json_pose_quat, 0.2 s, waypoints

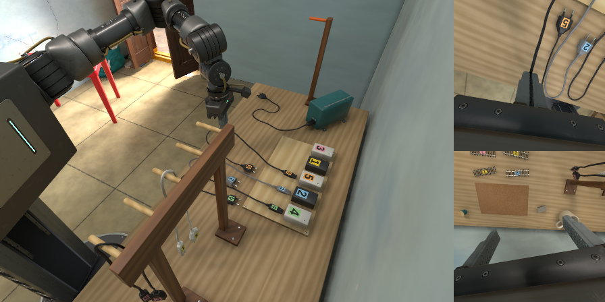R 514 -321 396, 0 0 -100, 0 100 0, 110. L 501 414 113, 10 -2 -100, -16 -99 0, 3. Camera 667 -227 688, -17 67 -72, 98 21 -3
{"right": {"position": [0.514, -0.321, 0.396], "rotation": [0.000, 0.000, -1.000, 0.000], "gripper": 0.110}, "left": {"position": [0.501, 0.414, 0.113], "rotation": [0.005, 0.996, -0.079, 0.048], "gripper": 0.003}}

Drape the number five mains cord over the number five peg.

{"left": {"position": [0.513, 0.410, 0.176], "rotation": [0.019, 0.983, -0.157, 0.097], "gripper": 0.000}}
